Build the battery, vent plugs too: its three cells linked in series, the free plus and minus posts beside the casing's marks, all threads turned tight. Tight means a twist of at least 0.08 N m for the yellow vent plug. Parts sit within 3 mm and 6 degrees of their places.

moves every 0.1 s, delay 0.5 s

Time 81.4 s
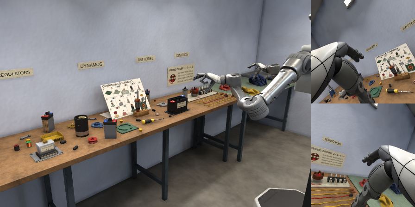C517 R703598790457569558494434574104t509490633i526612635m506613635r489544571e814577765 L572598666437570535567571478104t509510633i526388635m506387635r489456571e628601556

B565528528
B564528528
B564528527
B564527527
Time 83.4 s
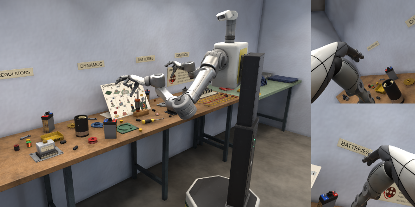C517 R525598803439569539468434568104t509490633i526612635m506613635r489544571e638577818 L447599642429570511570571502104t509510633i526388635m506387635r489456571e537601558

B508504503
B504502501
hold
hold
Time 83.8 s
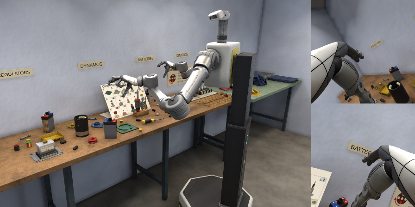C517 R510598801438569537466434567104t509490633i526612635m506613635r489544571e620577820 L436598637429570508570571505104t509510633i526388635m506387635r489456571e528601556

hold
hold
hold
hold
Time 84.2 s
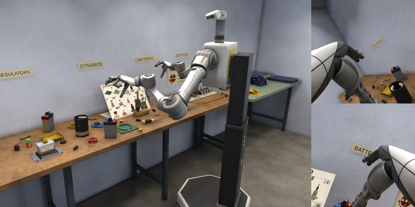C517 R505598800438569537465433566104t509490633i526612635m506613635r489544571e614577821 L433598636429570508570571505104t509510633i526388635m506387635r489456571e525601556

hold
hold
R497505505496502498500t501505501i500496501m500497500 L498508501499500494500t501495501i500504501m500503500
R491512510492505496500t501506501i500495501m500495500 L493520502499500488500t501494501i500506501m500505500
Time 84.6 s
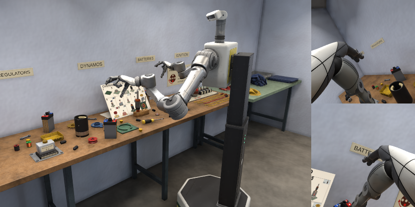C517 R506598801438569537466434566104t509490633i526612635m506613635r489544571e614577821 L433598636429570508570571505104t509510633i526388635m506387635r489456571e525601556

R485519516488508493500i500495500m500495500 L487532503498500481500i500505500m500505500
R481525520485510491500t500503500i500499500m500498500 L483540504497500476500t500496500i500501500m500502500e476490511
R478529524483513489500t500513502i500495501m500494501r500500498e474504494 L482545505497500472500t500487502i500505501m500506501r500500498e472487514
R477532526482515488500t500501500i500499500m500498500r501500500e468504492 L482548505497500471500t500499500i500501500m500501500r501500500e471490518
R476532527483516487500t499506501i500496500m500495500r500500499 L482546504497500472500t499504499i500499499r500500501
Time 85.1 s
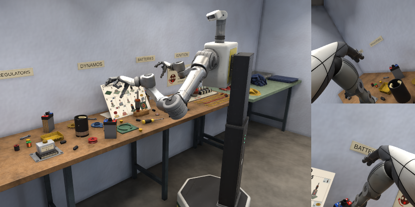C517 R505600802440572536466437569101t509493634i526609636m506611635r489544571e614577821 L433601636433574507574567505101t509507634i526391636m506389635r489456571e524601556

R476533527483516486500t499493498i500502499m500502499r500500501 L484542504497500474500r500500501
R476533527484517485500 L487532503498500479500
R476533527486517485500 L492523502498500485500
R478530524488516486500t500498500e449499476 L497512501
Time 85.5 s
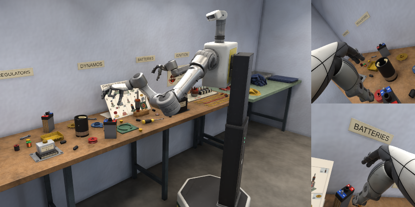C517 R496612810456586526471458586086t511502635i526604636m506605636r489544570e606580819 L426620638462593504593538503085t511497635i526396636m506395636r489456570e516598560

R482526521491514487500i500501500 L500503500500500498500
R487519517494511490500
R491514512496508492500
R496507507498504496500
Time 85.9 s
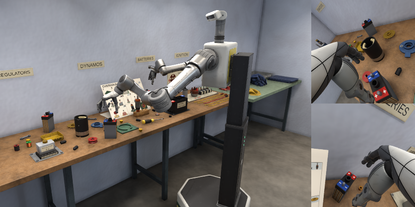C517 R487627821479597512487485598092t510497634i526605636m506606635r489544571e590582813 L421637639496600501600504502094t510504634i526394635m506394635r489456571e505596569

hold
hold
hold
hold
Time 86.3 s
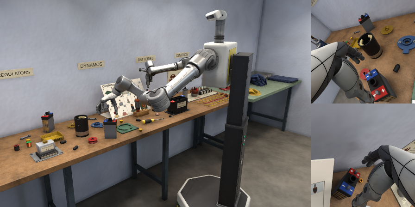C517 R480637829498600501504499600094t510496634i526606635m506606635r489544571e572582804 L420639640500600500600500502094t510504634i526394635m506394635r489456571e504596571

R500508502 L503507501
R499516503 L505516501
R498520504 L506521501
R498519504 L506519501
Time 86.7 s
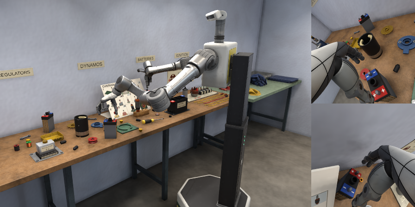C517 R479639830500600500506500600094t510496634i526606635m506606635r489544571e568581801 L420639640500600500600500502094t510504634i526394635m506394635r489456571e504596571

R500516503 L505516501
R501512501 L504512501
R502510500 L502510501
R502509501t500501500i500498500m500497501 L502509500t500499500i500503500m500502500
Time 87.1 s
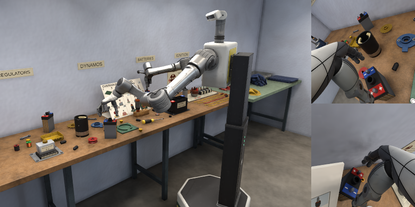C517 R478643831500600500506500600094t510496634i526606635m506606635r489544571e567583799 L421643640500600500600500502094t510504634i526394635m506394635r489456571e505598571

R501509500t501504500i500495500m500494501 L501509500t501495500i500506500m500505500
R501508500t501508500i500492500m500491500 L501508500t501492500i500509500m500508500
R502505500t502509500i500491500m500490500 Lt502490500i500510500m500510500
Rt500499500i500490500m500495500 Lt500501500i500506500m500511500
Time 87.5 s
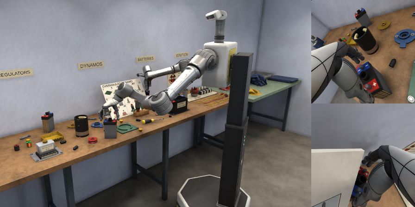C517 R478650832500600500506500600094t510496634i526606635m506606635r489544571e565586796 L422650640500600500600500502094t510504634i526394635m506394635r489456571e507601572

Rt500501500i500501500m501500500 Lt500492501m500502500
R502500500t501517501i499495500m500494499r500500499 Lt501476500i499511501m500507499r500500497
Rt502533499i499489500m500487498r500500497 Lt503461497i499517500m500514498
Rt503543496i499482500m499481497 L502499500t503459495i498520499m500517497r500500497
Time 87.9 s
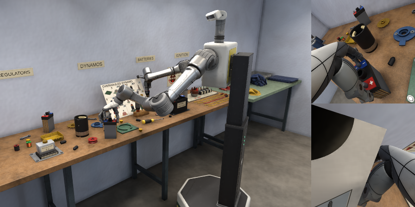C517 R477654832500600500506500600082t510500634i526599635m506598635r489544571e565588795 L422654640500600500600500502082t510499634i526402635m506400635r489456571e508603573

Rt503541495i499481499r500500497 Lt503459495i498522499m500519497r500500497
Rt503541495i499480499m499480497r500500497 Lt503460495r500500497
Rt503541495r500500497 Lt503460495r500500497
Rt503541495r500500497 Lt503460495r500499497
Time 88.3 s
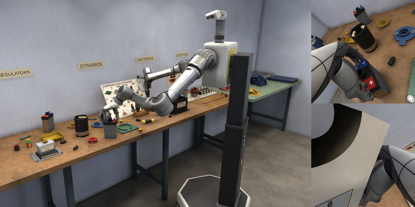C517 R478654832500600500506500600079t510501634i526597635m507597635r489544571e565588795 L422654640500600500600500502079t511498634i526403635m506402635r489456570e508603573

R502495501t503541495r500501497 L502495502t502460495r500499497e496496501
R502489501t503541495r500501497 L503488502499501500500t502460495r500499497
R503478500501499500500t503541495r500501497e501489507 L504477504t503460495
R505465497501497500500t503541495r500501498e505484513 L506463506500502501500t503460494r500499498
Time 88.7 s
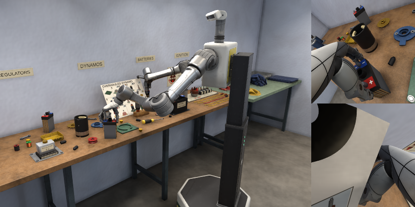C517 R478654832500600500506500600078t511502634i526596635m507596635r489544566e565588795 L422654640500600500600500502078t511496634i526403635m507402635r489456566e508603573

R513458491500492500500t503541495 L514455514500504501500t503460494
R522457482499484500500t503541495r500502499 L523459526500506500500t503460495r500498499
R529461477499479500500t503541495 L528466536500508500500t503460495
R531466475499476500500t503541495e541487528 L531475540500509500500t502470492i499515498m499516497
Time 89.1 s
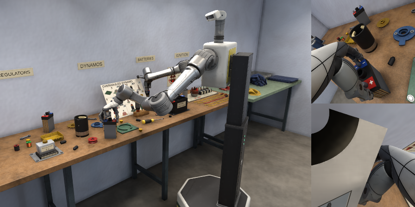C517 R477653832500600500506500600078t511502634i526596635m507596635r489545562e565588795 L422653640501600499600499502078t511497634i526403635m507403635r489455562e507602573

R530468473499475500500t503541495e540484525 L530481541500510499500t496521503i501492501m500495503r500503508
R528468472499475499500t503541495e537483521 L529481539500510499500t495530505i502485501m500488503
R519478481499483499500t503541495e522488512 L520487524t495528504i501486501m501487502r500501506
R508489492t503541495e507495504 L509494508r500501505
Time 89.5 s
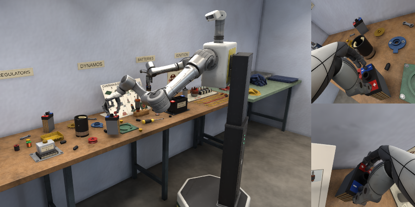C517 R483638827500600501490499600078t511502634i526596635m507596635r489546560e574582805 L428637648499600500600501495034t516468632i524420635m507417633r489453560e504598572

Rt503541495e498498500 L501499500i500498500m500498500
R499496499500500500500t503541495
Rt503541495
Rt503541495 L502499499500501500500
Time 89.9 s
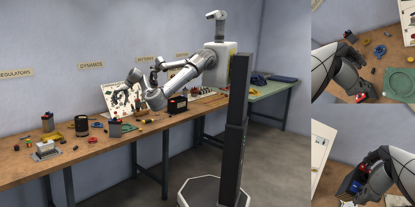C517 R495626817500600501457499590078t511502634i526596635m507596635r489547560e592577816 L440628665499600500598501482052t513481634i525414635m506413635r489456567e500598578

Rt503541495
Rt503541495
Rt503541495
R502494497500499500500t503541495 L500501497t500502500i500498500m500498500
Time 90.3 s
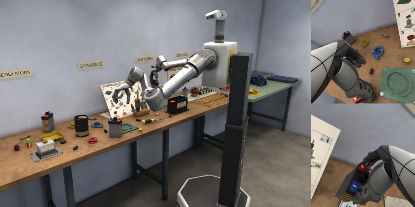C517 R495626816500600500455500589078t511502634i526596635m507596635r489547560e594576817 L440628666500600499598500482063t512489634i526410635m507410635r489457571e499598580

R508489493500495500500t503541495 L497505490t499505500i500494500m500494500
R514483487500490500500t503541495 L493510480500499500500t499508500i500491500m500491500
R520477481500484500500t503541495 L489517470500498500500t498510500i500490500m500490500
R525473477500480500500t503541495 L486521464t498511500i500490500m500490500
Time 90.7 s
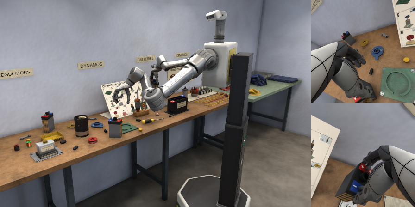C517 R496626816500600500455500589078t511502634i526596635m507596635r489547560e595576817 L441628666500600499598500481063t512489634i526410635m507410635r489457571e499598580

R528471474500478500500t503541495 L484522464501498501500
R528471473499477500500t503541495e530476510 L485521467
R526472475499478500500t503541495e527475508 L489517473
R523474478499481499500t503541495e522478506 L493511481500499500500
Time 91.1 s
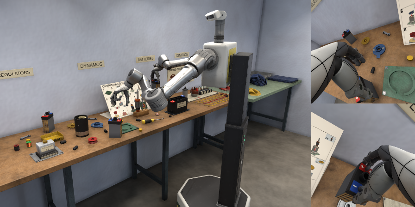C517 R499623813500600500446500584078t511502634i526596635m507596635r489547560e598574819 L438632661500600499598500482077t511495634i526402636m507402635r489457571e501598577

R519480483500485499500t503541495e517483504 L497505490
R513485488500489500500t503541495e511488502
R507490494t503541495e505492501
Rt503541495e499497500 L501499500
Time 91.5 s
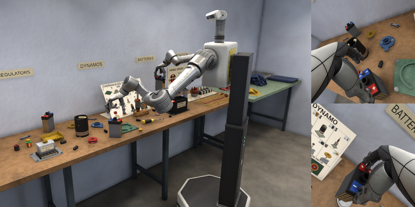C517 R510612802499600501423499563078t511502634i526596635m507596636r489547560e611567823 L432641647500600500599500484094t510505634i526394635m507394635r489457571e507598569

Rt503541495
Rt503541495
Rt503541495 L501501499
Rt503541495 L502508499500498501500
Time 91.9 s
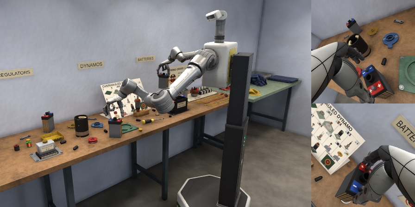C517 R516606796500600501412499547078t511502634i526596635m507596635r489547560e619560825 L430643643500600500599500484095t510505634i526394635m507394635r489457571e508597567

Rt503541495 L502514500
Rt503541495 L502515500500498500500
Rt503541495 L501512500
Rt503541495 L501510499
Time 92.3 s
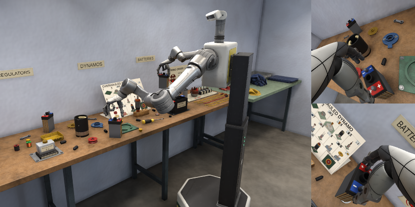C517 R516606796500600500412500547078t511502634i526596635m507596635r489547560e620559825 L430643643500600500599500484095t510505634i526394635m507394635r489457571e508597567

Rt503541495 L501509499t500499500i500502500m500503500
Rt503541495 L502509499t501496500i500506500m500506500
Rt503541495 L502508499t501493500i500509500m500509500
Rt503541495 L501504499t502491500i500510500m500510500
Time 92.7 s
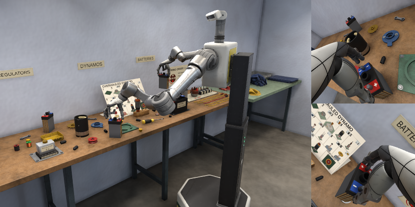C517 R517606796500600500412500547078t511502634i526596635m507596635r489547560e620559825 L430649644500600500599500487095t510505634i526394635m507394635r489457571e510600568

Rt503541495 Lt502490500i500510500m500505500
Rt503541495i498480499 Lt500492501i500503501m500504500r500500499
Rt503541495 Lt501477500i499509500m500510499r500500497
Rt503541495 Lt502462498i499517500m500517498
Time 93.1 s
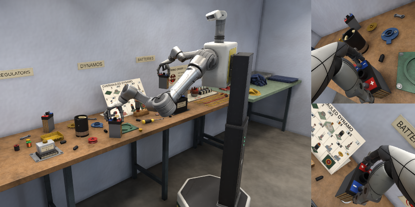C517 R517606796500600500412500547078t511502634i526596635m507596635r489547560e620559825 L430653643500600500599500487087t510502634i526399636m507399635r489457571e511603569

Rt503541495 Lt502461497i499518500m500518498r500500497
Rt503541495 Lt502460496i499520499m499520497r500500497
Rt503541495 Lt502461495r500500497
Rt503541495 L501497499t502461495i498520499r500500497
Rt503541495 L501491499t502460495r500499497e496494499
